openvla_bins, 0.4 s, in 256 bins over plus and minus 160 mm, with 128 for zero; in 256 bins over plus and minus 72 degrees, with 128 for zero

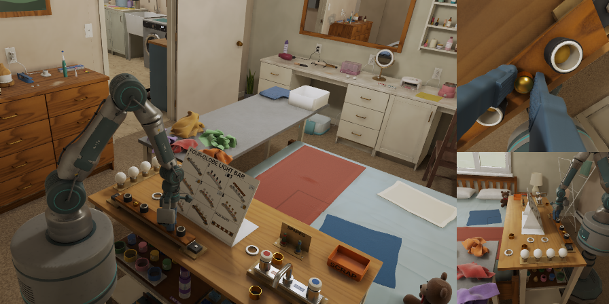R -240 313 1532, -7 93 37, -5 36 -93, 22. Base. Camera 1863, 7 -88 -46

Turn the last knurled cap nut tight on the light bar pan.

126 128 129 127 143 136 35 128 128 128
